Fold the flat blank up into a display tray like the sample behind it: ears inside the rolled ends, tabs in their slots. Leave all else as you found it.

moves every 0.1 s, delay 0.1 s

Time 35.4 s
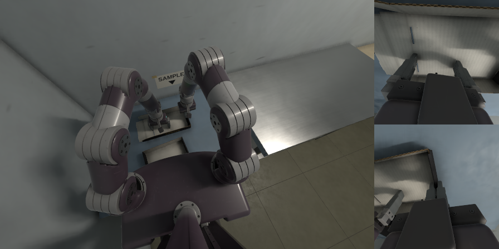C562 R500686363500600501595500532006e513566333 L459692346500600500599500516094e455570319

R500516500
R500515500
R500514500
R500513500
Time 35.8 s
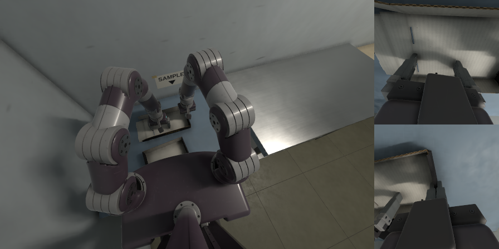C562 R500688364500600501595500532006e512568334 L459692346500600500599500516094e456570319

R500514500
hold
hold
hold
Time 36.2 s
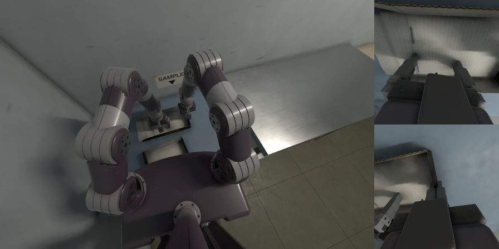C562 R500688364500600501595500532007e512568335 L459692346500600501599500516094e455570319

R501512500
hold
R502512500
R503512501
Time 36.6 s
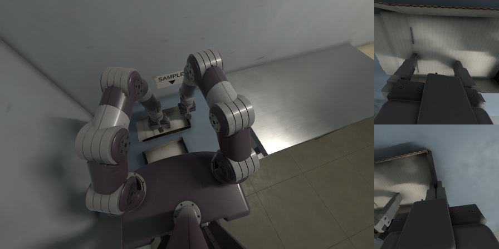C562 R500688364500600501595500532007e513568335 L460692346500600501599500516094e456570319

hold
R504513501
hold
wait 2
R503507501
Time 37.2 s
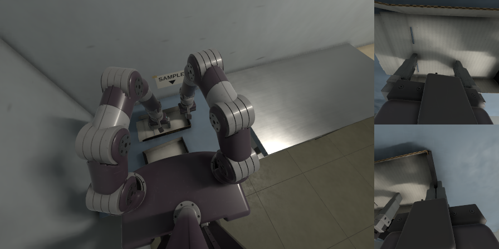C562 R500688364500600501595500532007e513568335 L460692346500600501599500516094e456570319

R502502500
R502505500
R503509501
R504512501
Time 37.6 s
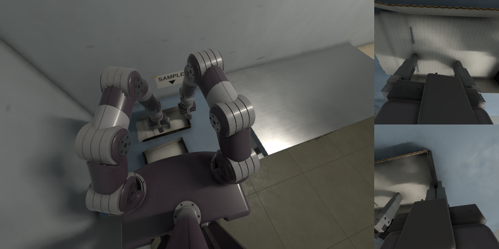C562 R500688363500600501595500532007e513568334 L460692346500600500599500516094e456570319

R504513501
R504514501
hold
hold
R502508500
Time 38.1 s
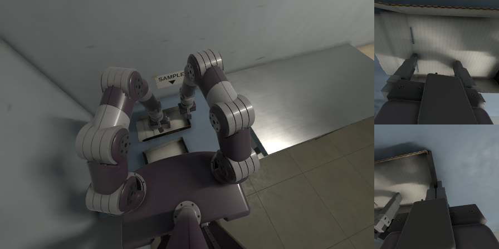C562 R500688364500600501595500532006e513568335 L460692346500600501599500516094e456570319

R501503500499500500540
R500501500499500500540
R500502500499500499540
R499500500500500500540
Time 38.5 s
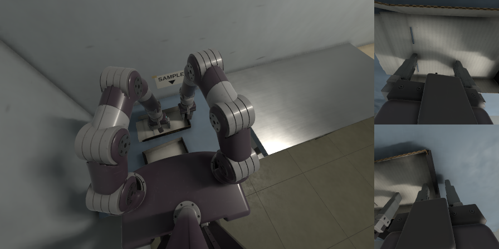C562 R500688363500600500595500532050e512568334 L459691345500600500599500516094e455570318

R500500500500500500540
R500500501500500500514
hold
hold
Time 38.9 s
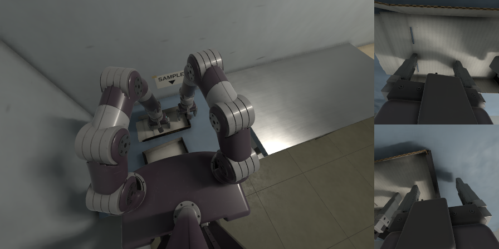C562 R500689363500600500595500532094e512568334 L459692345500600500599500516094e456570318

hold
R500500500 L497494505500495501460
L494479509500490500460
L486470501500489500460
R498499497 L479471485500492500460
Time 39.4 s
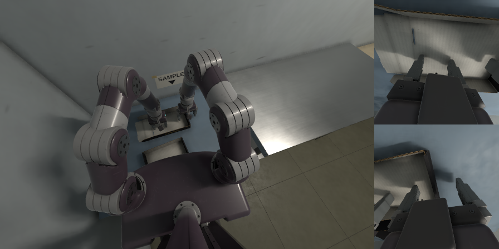C563 R500689362500600499595500532094e513568332 L458686346500600500597500525051e453564314

R490501494 L473478473500496500463
R481504492500500501500 L471486466
R477508492 L474491461
R478511493500500502500 L482494458500500501500
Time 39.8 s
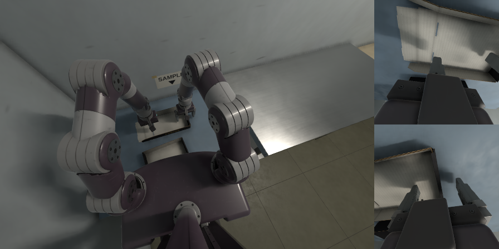C563 R495690360499600499595501532094e509570332 L447678336501600500595499530000e446556307

R486512495 L497498456
R495512497 L509504458
R500508498 L510516471
L502526488
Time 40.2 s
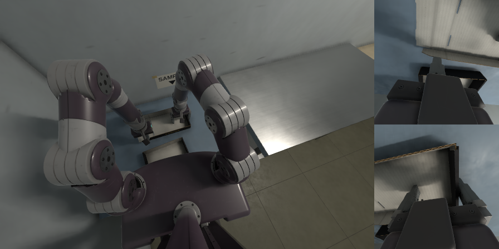C562 R490693360498600500595501532094e506572333 L446679320500600501595500530000e446554304

L490521507
L482508521
L485501528
L493500530
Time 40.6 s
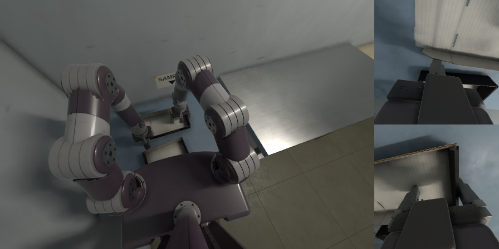C562 R490693359498600500595501532094e506572332 L442686323500600500595500530000e442560309

L505501531
L514502529
L519502523
L520503515
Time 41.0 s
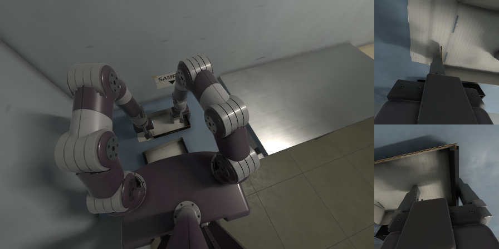C562 R490693359498600500595501532094e506572332 L445686335500600500595500530000e446563313

L521504508
L521504503
L520504498
L518504494
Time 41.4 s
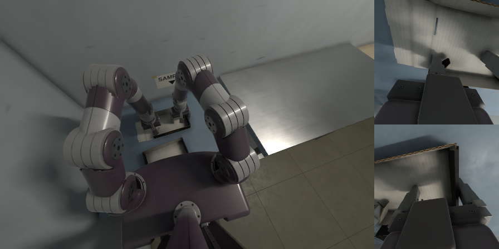C562 R490693359498600500595501532094e506572332 L453688339499600500595500530000e452565314

L514504491
L510502492
L505501495
hold
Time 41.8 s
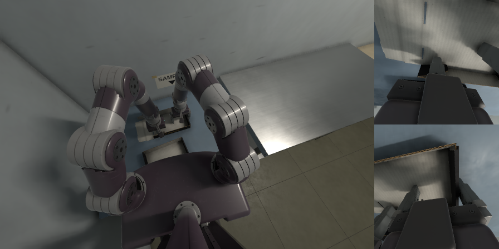C562 R490693360498600500595501532094e506572332 L459689336500600500595500530000e456565314

hold
hold
hold
hold
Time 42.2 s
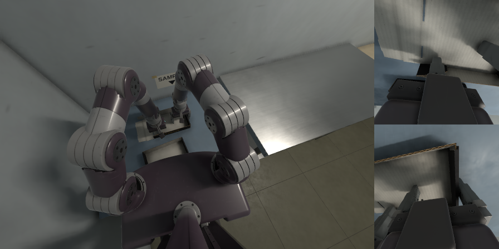C562 R490693359498600500595501532094e506572332 L459689335500600500595500530000e456565314

L500500500
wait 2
L492500507
L483499513
L475498512
L472498506
